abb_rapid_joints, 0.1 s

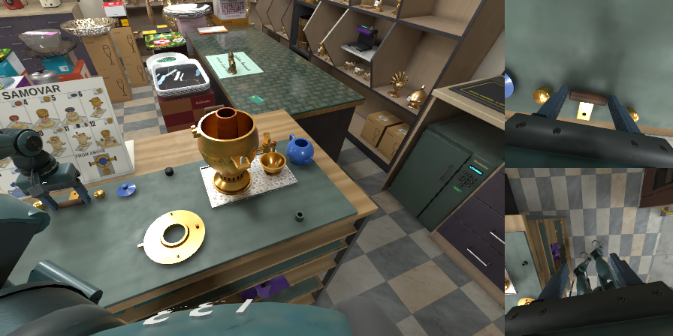R joints 135 70 -113 124 114 -98 88, 335 -288 311, -1 0 -100, -57 -82 0, 72. L joints 82 96 -113 77 98 -60 -160, 268 655 27, -1 1 -100, -65 76 1, 71. Torso joints 482. Base. Head 23 44. Camera 105 32 544, 66 28 -70, 39 -92 0
T_ROB_R: MoveAbsJ [135.1,69.7,-113.0,124.1,113.5,-98.2,87.5], vmax, fine, tool0;
T_ROB_R: g_MoveTo 71.8;
T_ROB_L: MoveAbsJ [82.2,96.4,-113.0,77.4,97.6,-60.4,-160.4], vmax, fine, tool0;
T_ROB_L: g_MoveTo 70.9;
Set_torso [482.0];
Set_base [0.0,0.0,0.0];
Set_head [23.2,44.0];

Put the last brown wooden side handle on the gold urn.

T_ROB_L: MoveAbsJ [82.3,96.5,-112.8,77.5,97.5,-60.6,-160.4], vmax, fine, tool0;
T_ROB_L: g_MoveTo 30.9;
Set_base [0.0,0.1,0.0];
